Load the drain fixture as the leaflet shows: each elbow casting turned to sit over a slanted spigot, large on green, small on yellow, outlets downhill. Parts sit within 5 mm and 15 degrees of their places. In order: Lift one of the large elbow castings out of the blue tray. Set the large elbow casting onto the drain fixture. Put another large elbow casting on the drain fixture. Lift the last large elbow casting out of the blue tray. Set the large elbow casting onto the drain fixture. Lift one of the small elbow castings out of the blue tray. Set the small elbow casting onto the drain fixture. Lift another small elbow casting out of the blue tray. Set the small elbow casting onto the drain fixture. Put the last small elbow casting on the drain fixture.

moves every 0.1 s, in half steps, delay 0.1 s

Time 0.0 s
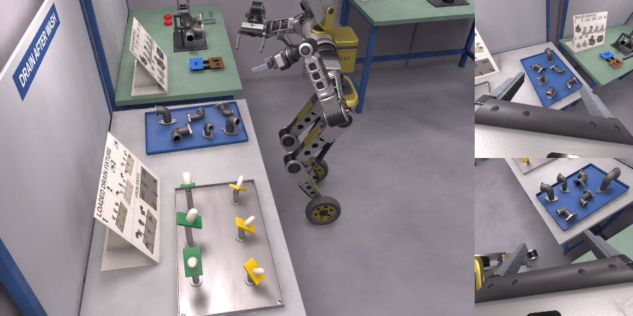C540 R507733732480568430403495524110e532745821 L515701632420549533545513589110e589737596

hold
B500500502
B500500508
B500500515
B500500523
L501500499 B500500531
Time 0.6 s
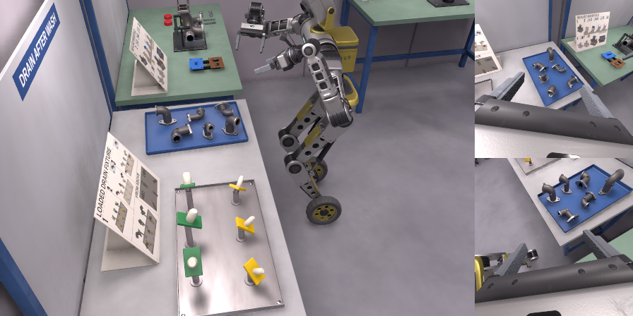C540 R507733729482568429402495521110e530745820 L518701629419549531542513590110e592737595

B500500538
B500500545
R500500497 B500500551
B500500557
L501500499 B500500563
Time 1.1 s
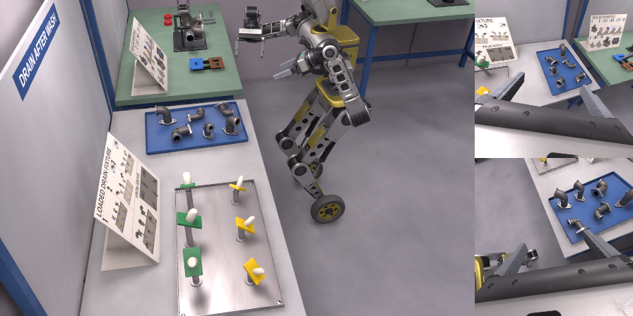C540 R507733713494568427400495504110e516745808 L535701617415549517527513595110e611738595

B500500568
B500500572
B500500576
B500500579
B500500581
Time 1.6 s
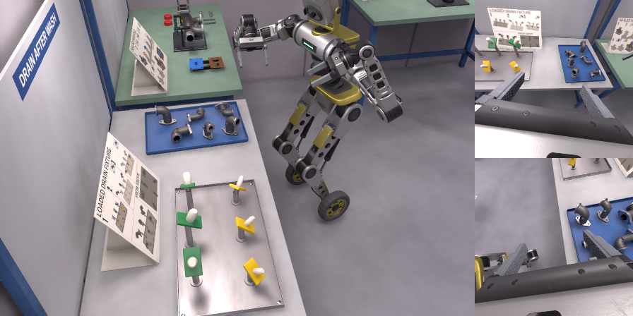C540 R514733686515568428403496475110e494745776 L569701601413549491497513599110e651738605

B500500583
B500500584
B500500584
B500500583
B500500582
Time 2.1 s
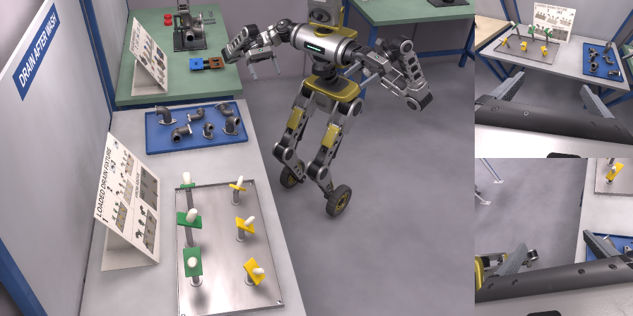C540 R528733663535568436414496449110e484745748 L605701597419549467470513594110e679738621

B500500580
B500500578
B500500575
B500500570
B500500565
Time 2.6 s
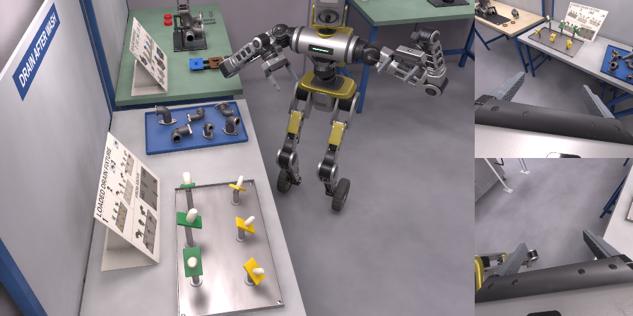C540 R549733644552568448433496426110e482745712 L641701604432549445444513582110e706738649

B500500560
B500500555
B500500548
B500500541
R499500501 B500500534
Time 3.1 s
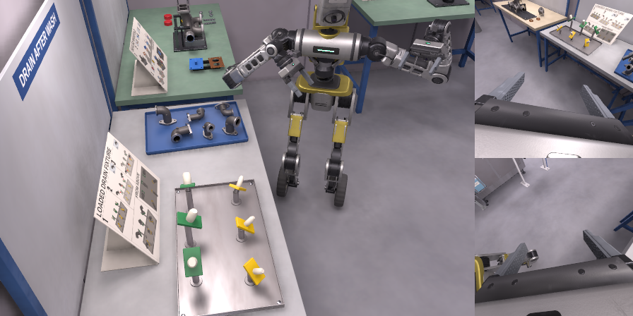C540 R566733635562568460449495414110e488745686 L665701614445549432428513568110e720738673

L499500499 B500500528
B500500520
B500500512
R497500500 L497500500 B501500504
B506500500
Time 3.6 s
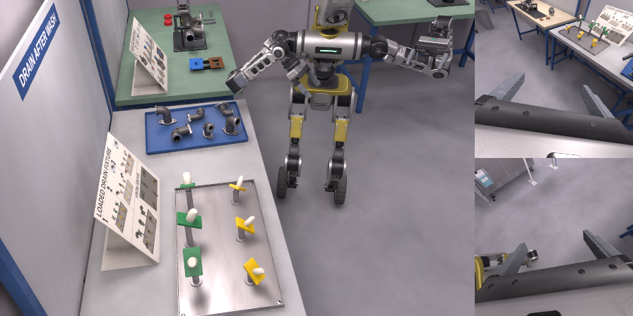C540 R573733633565568465456495410110e491745676 L673701620451549428423513562110e724738685

L499500499 B515500500
B527500500
B537500500
B546500499
B553500499
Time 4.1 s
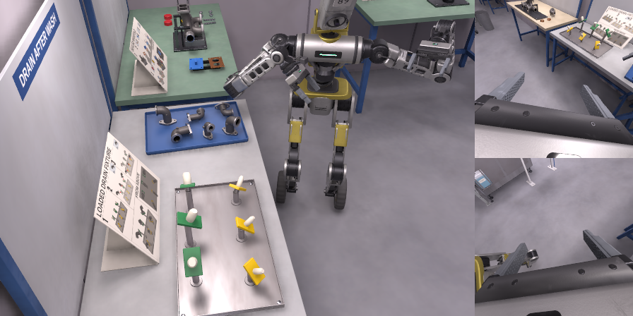C540 R571733620564568465456495410110e489745666 L671701607451549428423513562110e722737674

B560500499
B564500500
B567500500
B568500499
B567500499
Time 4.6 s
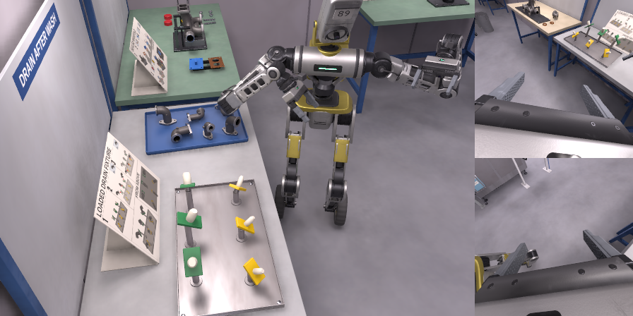C540 R565733587564568465456495410110e484745634 L665701574450549428423513562110e716737642

B565500499
B561500499
B555500499
B548500500
B540500500
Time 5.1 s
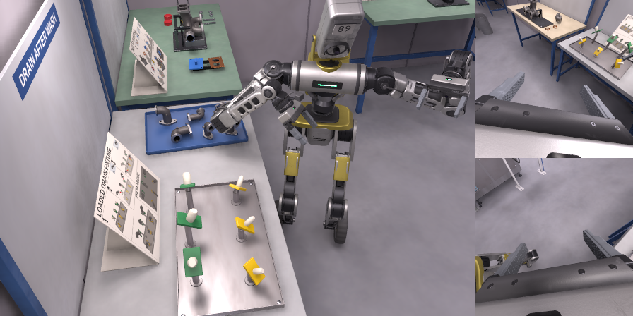C540 R558733555564568465456496410110e477745601 L658701541450549429423513563110e710737608

B531500500
B521500500
B510500500
B502500497
B500500491
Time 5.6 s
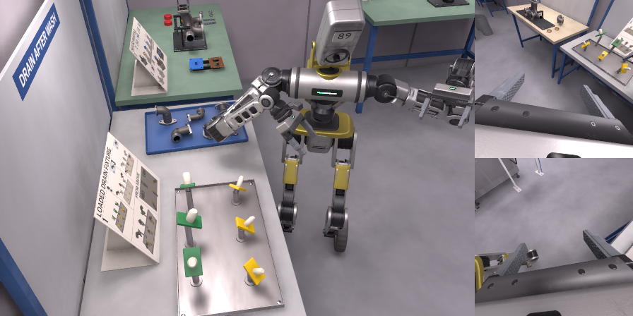C540 R556733543564568465456496411110e474745587 L656701529450549429423513563110e707737593

B502500483
B504500475
B506500467
L499500499 B507500459
B508500452
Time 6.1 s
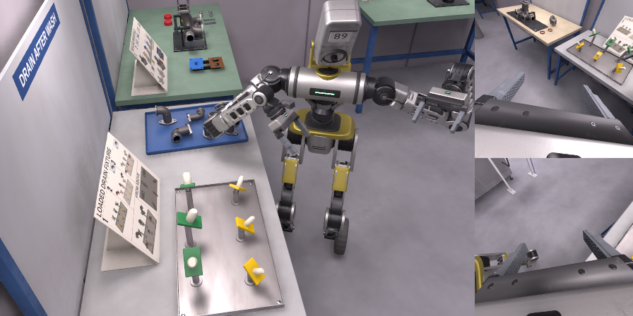C540 R548733544561568459448495415110e471745594 L646701522444549433429513569110e704737584

B509499446
R499500501 L499500501 B509499440
B510499434
B511500429
L499500499 B512499425
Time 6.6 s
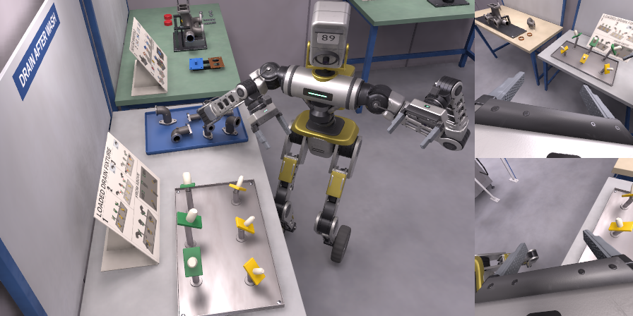C540 R527733550550568447430495428110e464745614 L618701506431549447446513583110e689737555

B512499422
B512499419
B512499418
R500500500 B512499417
B513499416
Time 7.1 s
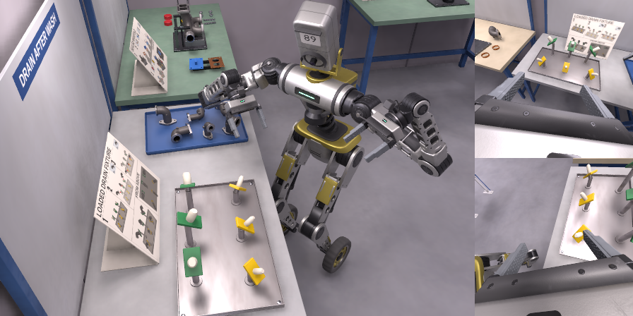C540 R501733567530568433411495455110e462745651 L572701495417549473476513596110e652737516

B513499416
B512499418
B512499421
B512499424
B511499428
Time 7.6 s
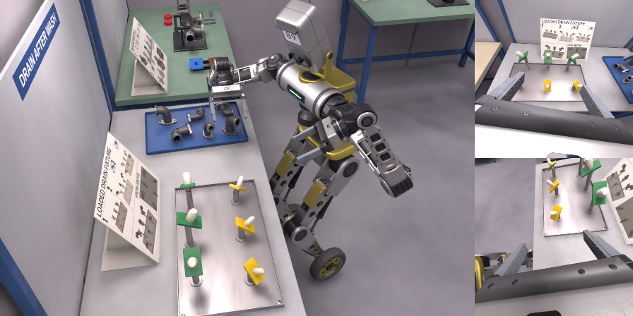C540 R484733587511568427402495481110e468745676 L533701499413549497504513599110e620737498

B510500432
B509500437
B509500443
B508499450
L503500500 B507499457
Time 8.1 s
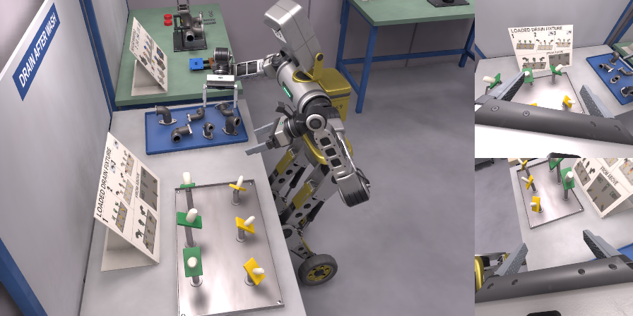C540 R474733607493568427400495505110e481745698 L501701510415549517527513595110e584737488

B505500464
R500500497 B504500471
B503500479
B502500487
L501500499
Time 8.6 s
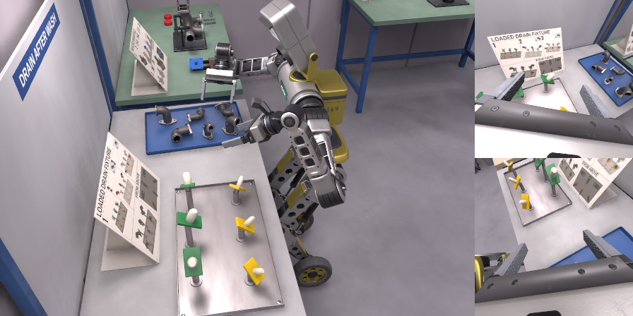C540 R471733617485568428401495516110e489745708 L487701518417549527537513592110e565737487

hold
hold
R500500500
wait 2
R492508503503506500460
R482516511507512498460
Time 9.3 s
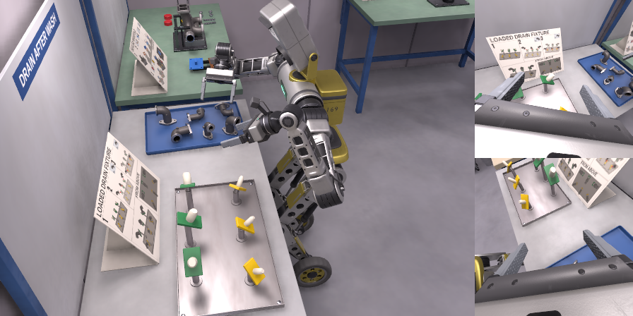C540 R471733617485568428401495516110e489745708 L487701518417549527538513592110e563738487

R473524516510520498460
R464530519511526496485
R459536522514530496500
R456540525517534496500
R455542527517534496500
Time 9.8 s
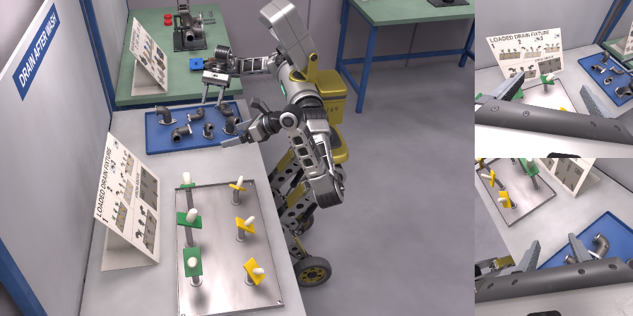C540 R463740622474575439406496535056e490744710 L487701518417549527538513592110e563738487

R455542527517534496500
R456540525517534496500
R459540525517534496500
R458542527517534496500
R459542525517534496500
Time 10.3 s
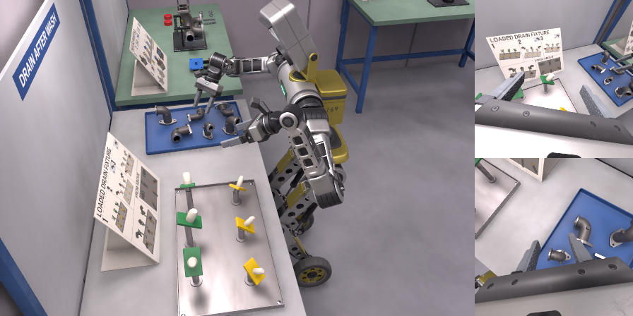C540 R451751629461584462422491561056e489743708 L487701518417549527538513592110e563737487

R459542525517534496500
R462544525517534496500
R463544524517534496500
R465544522517534496500e486496477
R469542520515530498500e486486485
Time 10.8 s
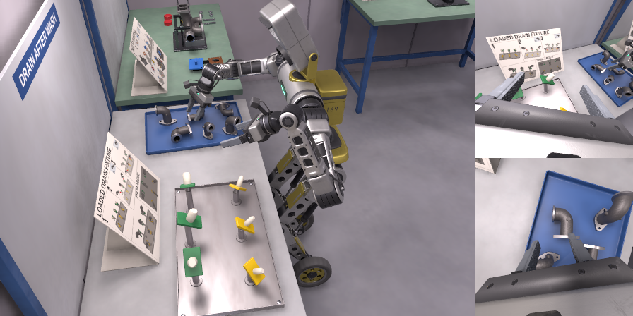C540 R441763636457590489444483581056e486744703 L487701518417549527538513592110e563737487

R473538519514528496500e487482488
R481530513510522498500e488484487
R488522508508516499500e492490491
hold
R499502501
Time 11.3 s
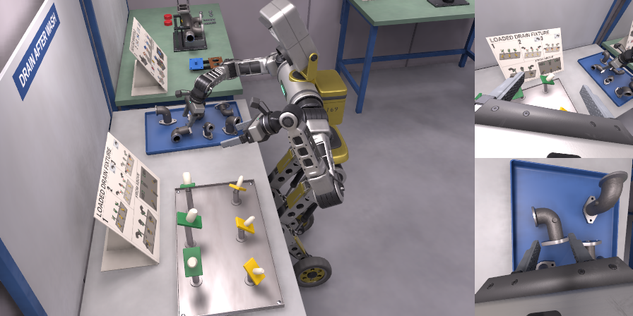C540 R434772640459591509464474589056e483741699 L487701518417549527538513592110e563737487

hold
hold
R490522502
R482544505499500499500
R476554506
R478552504
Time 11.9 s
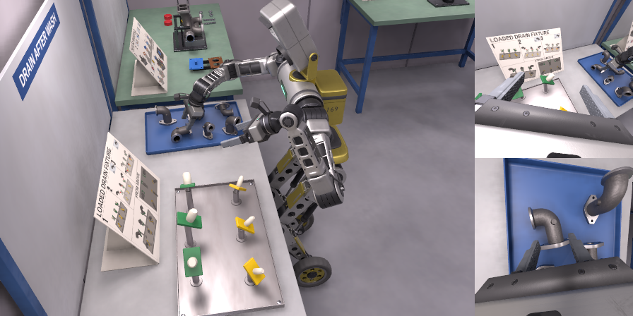C540 R432777640459591510464474590056e483742699 L487701518417549527538513592110e563738487

R482546503
R485536502
R489524504
R493514502
hold
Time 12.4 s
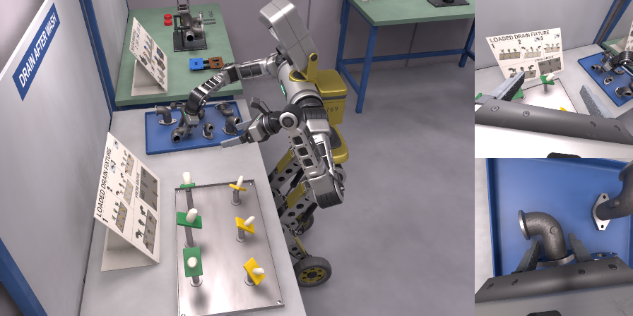C540 R427788641460591510464475590056e485746699 L487701518417549527538513592110e563738487

R500502500
R500502500500500500460
R500500500500500500460
R500500500500500500460
R501500499500500500490
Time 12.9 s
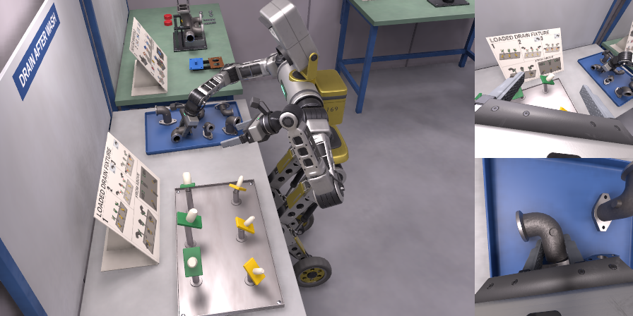C540 R427789642459591510464474590038e485746699 L487701518417549527538513592110e563738487

R501500499500500500490
R501500499500500500490
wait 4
R500480500 L499492504499506504460
R500460500500498500500 L496484510496512507460
R497442497497492503500 L493484523495520509460
R502440494495484506500 L487490536494526513486
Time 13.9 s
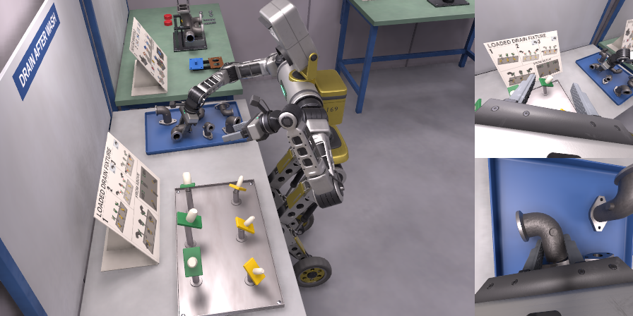C540 R427784641460591509463474589038e484745699 L486699519417547531543516589058e563737487

R506448490494474510500 L483498544494530516500
R510460485494468510500 L483504549493532517500
R514468481492464512500 L485510551491532519500
R517470478491464510500 L486512549491532519500
R518472476491464510500 L486514549493534517500
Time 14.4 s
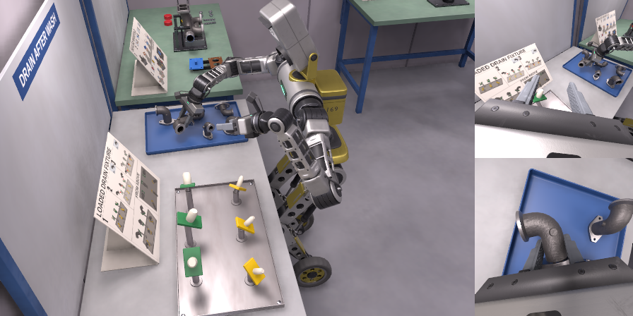C540 R430773638452587492442475577038e486741705 L481700532423538551562530572056e562738487

R520474475492464512500 L486516546493534517500
R523476475492464512500 L486518546493532517500
R525476474491464510500 L489518546491532519500
R525478474492462509500 L490520547491534519500
R525480474492462509500 L489520546493534517500
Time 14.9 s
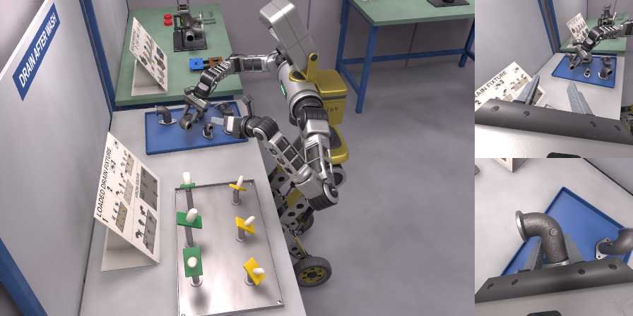C540 R435767631451581469421474556038e490740712 L478705545436531570575547547056e559740488

R525478474491464510500 L490522545493532517500e483488498
R527478473491464510500 L490522545491532519500e477492499
R528480474492464512500 L491522543491534519500
R528482474492464512500 L491524543493534517500
R528482474491464510500 L493526544491532516500
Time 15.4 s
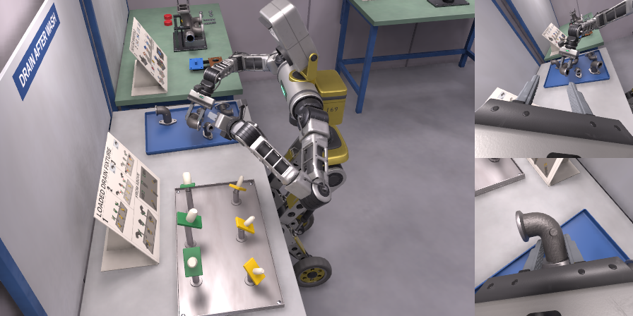C540 R442763624458574447409468528038e493740716 L475711557456528585576562519056e553739488

R528480474491464510500 L493526544490532518500
R531480474492464509500 L494526543491534519500
R531482474492464509500 L494526540493534517500
R530482475491464510500 L494528540493532517500
R530484475491464510500 L495528541493532517500
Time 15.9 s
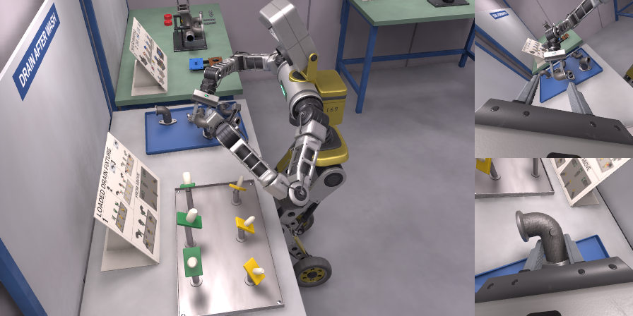C540 R450758616472566430408460499038e495740718 L473718568479530593566574491056e537747494

R531484477492464509500 L497530540490532518500
R531484477492462509500 L497530537490532518500
R531484477491462510500 L498530538493532517500
R532484475491464510500 L498532538493532517500
R531484477492464509500 L499532537490532518500
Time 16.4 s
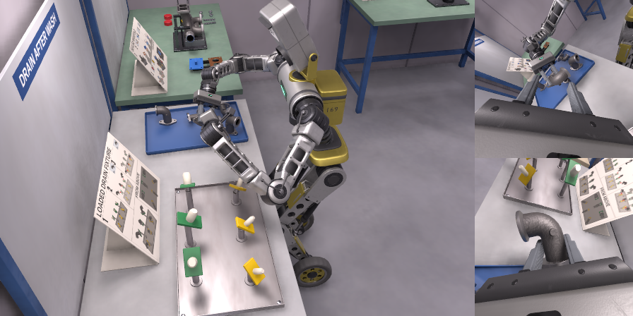C540 R459754609494558419420449469038e494743715 L472727580505536593544583466056e521752505

R533484478492464509500 L501532535490532518500
R530486481492466509500 L504536535493532517500
R527488481493470507500 L505536534493532517500
R520490486495478506500 L505534531491530516500
R516492490496484504500 L506530527492528515500
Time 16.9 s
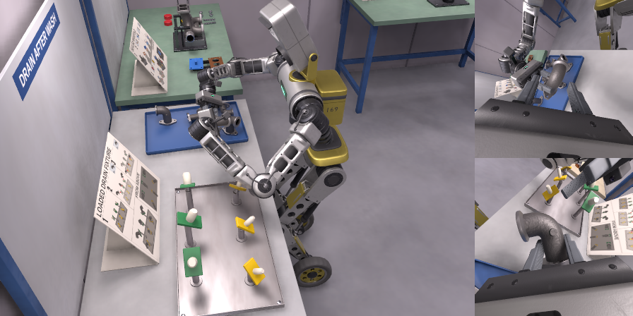C540 R466751604513554417435442452038e491745711 L473735589524545586520585451056e512753513

L507524519495522512500
R501498499499498499500 L505518512496514507500
R500498500 L505510507497506503500
L501502501499502501500
hold
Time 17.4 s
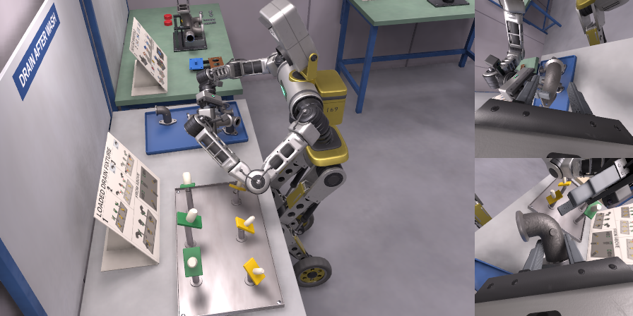C540 R468751603517553417438440449038e491746709 L474740593533550580506584445056e508753518

hold
L508512518
L515522537500498500500
L519528548
L518528546
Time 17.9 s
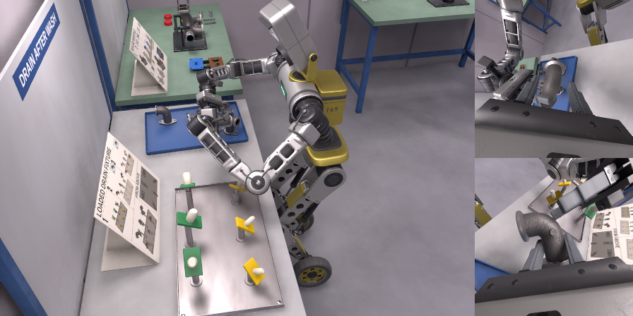C540 R468751603517553417438440449038e491746709 L476743598532550580506583445056e508755519

L517524539
L513518530
L510514522
L505508512
L503502505
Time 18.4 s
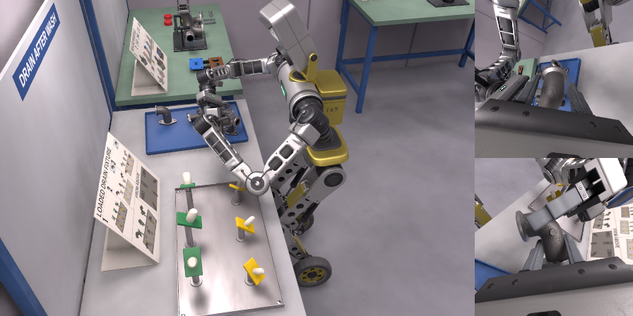C540 R468751603517553417438440449038e491746709 L479749606532550580506583445056e509759523

hold
L500500500
L499500499499500501460
L500500500499500501460
L500500500500500500460
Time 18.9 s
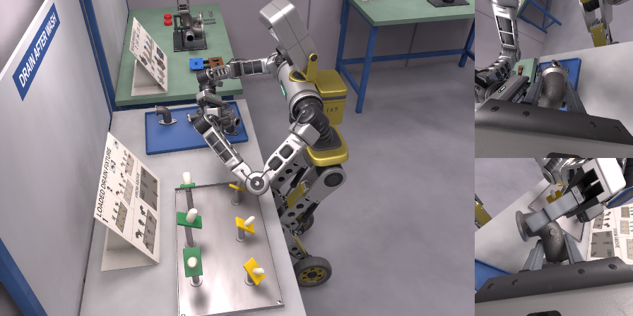C540 R468751603517553417438440449038e491746709 L479749607532551580506583445040e509759523

hold
hold
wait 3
R500500500500500500517
hold
R501502501
